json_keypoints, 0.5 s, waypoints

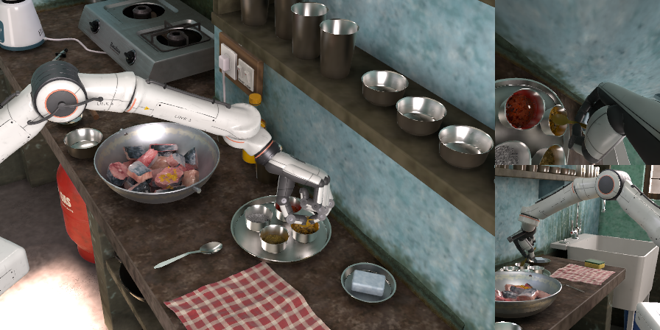R 574 -636 872, -32 -33 -89, 55 -83 11, 0, tips 24 52 155, 26 76 157, 9 63 91, -14 60 82, -31 58 74. Camera -538 -1079 1896, 71 39 -58, 50 -87 2
{"arm": {"points": [612.6, -595.5, 978.6, 568.9, -627.2, 870.9, 579.8, -643.8, 873.2], "thumb": [24.5, 52.2, 154.5], "index": [26.2, 76.3, 157.2], "middle": [9.0, 62.9, 91.5], "ring": [-14.2, 60.3, 81.8], "little": [-31.0, 58.0, 74.4]}}

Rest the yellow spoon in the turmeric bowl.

{"arm": {"points": [614.5, -593.7, 962.5, 574.8, -622.6, 852.5, 585.7, -639.2, 854.8], "thumb": [25.3, 56.1, 152.8], "index": [26.9, 72.3, 155.0], "middle": [9.0, 63.0, 91.9], "ring": [-14.3, 60.3, 81.6], "little": [-30.4, 58.5, 74.5]}}
